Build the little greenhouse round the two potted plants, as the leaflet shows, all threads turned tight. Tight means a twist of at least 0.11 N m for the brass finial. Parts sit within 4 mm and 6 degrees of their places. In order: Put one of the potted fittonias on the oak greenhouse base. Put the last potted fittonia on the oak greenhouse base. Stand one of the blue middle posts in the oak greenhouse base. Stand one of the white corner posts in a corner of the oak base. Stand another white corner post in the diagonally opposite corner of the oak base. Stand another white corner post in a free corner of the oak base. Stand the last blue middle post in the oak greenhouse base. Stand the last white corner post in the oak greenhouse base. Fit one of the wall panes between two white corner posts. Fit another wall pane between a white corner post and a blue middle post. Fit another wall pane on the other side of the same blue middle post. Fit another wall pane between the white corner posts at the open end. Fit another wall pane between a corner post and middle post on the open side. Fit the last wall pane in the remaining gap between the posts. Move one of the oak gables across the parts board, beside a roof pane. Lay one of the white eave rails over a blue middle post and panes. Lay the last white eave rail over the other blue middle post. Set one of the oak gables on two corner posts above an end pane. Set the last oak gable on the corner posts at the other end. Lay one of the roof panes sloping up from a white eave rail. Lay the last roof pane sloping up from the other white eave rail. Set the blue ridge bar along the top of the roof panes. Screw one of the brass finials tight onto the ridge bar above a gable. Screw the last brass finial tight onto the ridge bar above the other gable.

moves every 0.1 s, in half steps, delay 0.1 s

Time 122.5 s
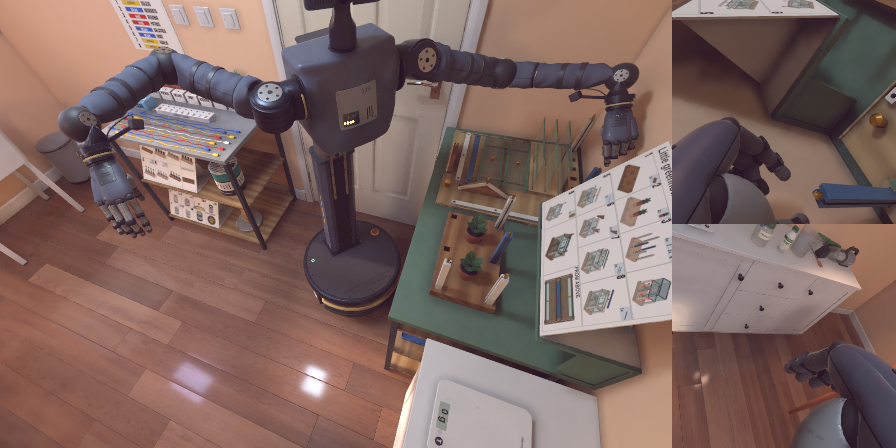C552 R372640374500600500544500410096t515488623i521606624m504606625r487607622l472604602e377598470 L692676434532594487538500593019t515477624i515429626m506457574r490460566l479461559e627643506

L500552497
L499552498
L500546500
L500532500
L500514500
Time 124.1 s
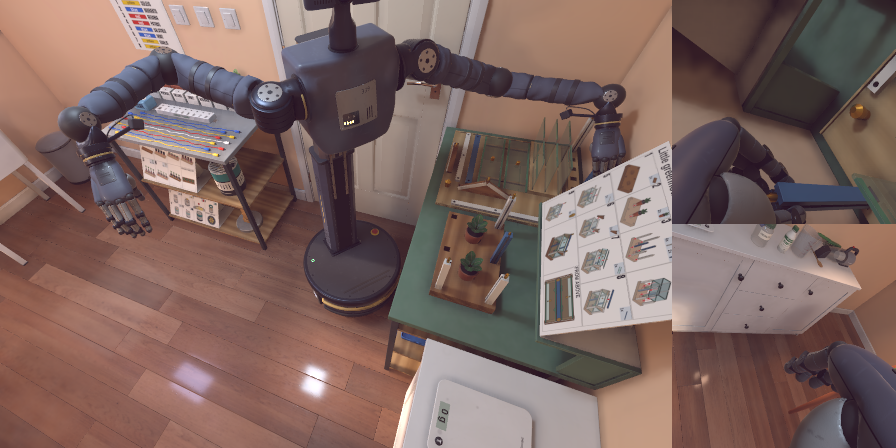C552 R372640374500600500544500410096t515488623i521606624m504606625r487607622l472604602e377598470 L692689433532594487538500593007t515470625i515440627m506457574r490460566l479461559e625649505

Lt502482494i503517493l501500497
L500492500i503516494m500500497r500500497l501500497
L500480500i503517494m500500497r500500497l501499497
L500470500m500500497r500500497l501500498
L500468500t502483494m500500497r500500497l500500498
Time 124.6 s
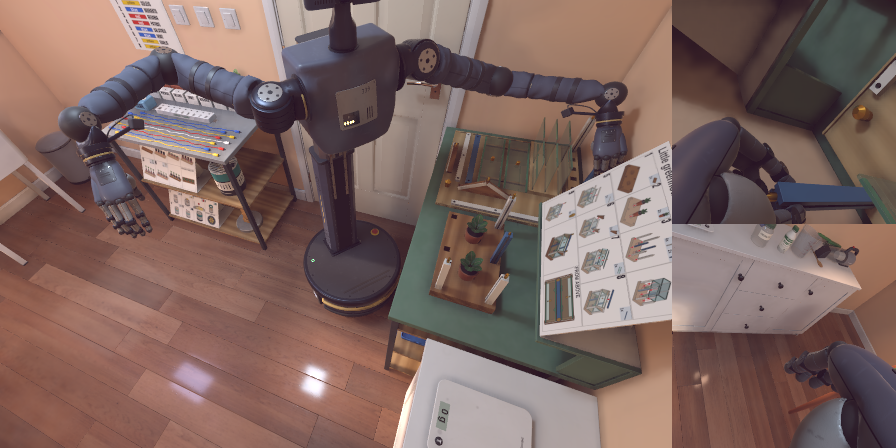C552 R372640374500600500544500410096t515488623i521606624m504606625r487607622l472604602e377598470 L693687433532594487538500593005t515469624i517442626m506456570r490460562l479460555e626648505

L500476500t502482494m500500497r500500497l500500498
L500488500
Lt502483495m500500497r500499497l500499498
hold
Lm500500497
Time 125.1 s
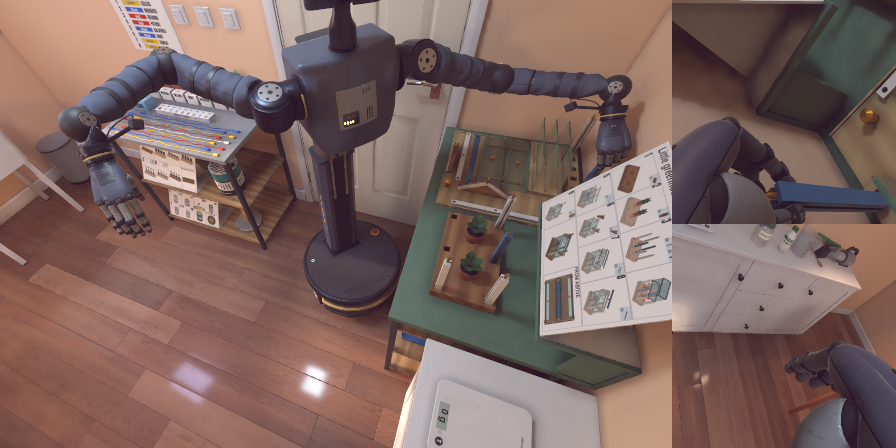C552 R372640374500600500544500410096t515488623i521606624m504606625r487607622l472604602e377598470 L693683433532594487538500593005t515468624i517441626m506456566r490460558l479460552e626646505

L490498500
L472492500498500501500t503483494m500499498r499499499l500499499
L446484501
L423478498498498504500
L408474498498498507500r500498499
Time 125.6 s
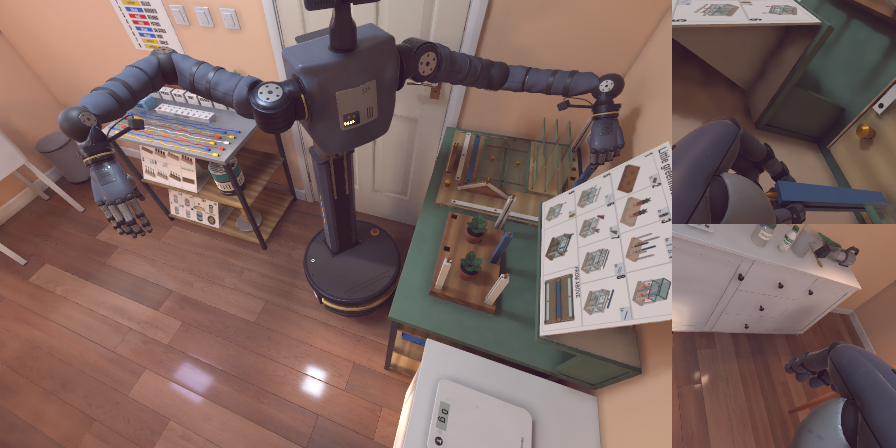C552 R372640374500600500544500410096t515488623i521606624m504606625r487607622l472604602e377598470 L684681433531594487537501593005t516468624i517441626m506455563r490459556l478459551e625647511

L401472499496500508500
L399472498496500508500
L398474496496498508500
L398474493495498509500
L400472489495498509500e477518519
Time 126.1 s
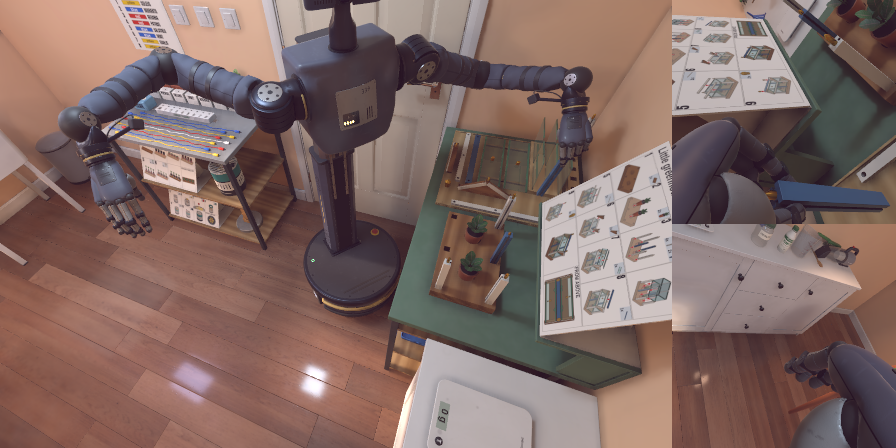C552 R372640374500600500544500410096t515488623i521606624m504606625r487607622l472604602e377598470 L657673432525595484536506593005t516468624i517441626m506455563r490457556l478459551e617652523

L401470483496500511500
L403470477496500511500
L405472470495498509500
L407472463495498509500
L410470457495500509500
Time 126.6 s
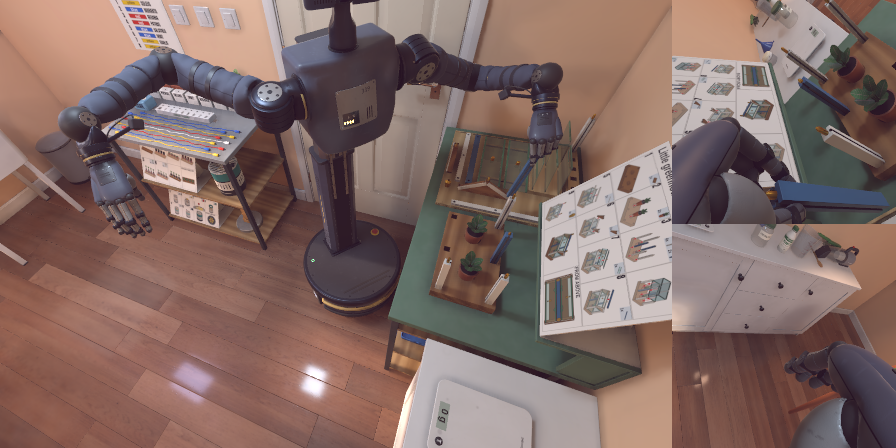C552 R372640374500600500544500410096t515488623i521606624m504606625r487607622l472604602e377598470 L631666426518596480534513593005t516468624i517441626m506455563r490457556l478459551e613655526

L412470453495500509500t504483495
L415470448495498509500
L419470440495498509500
L425474440495500509500
L434478445494500508500
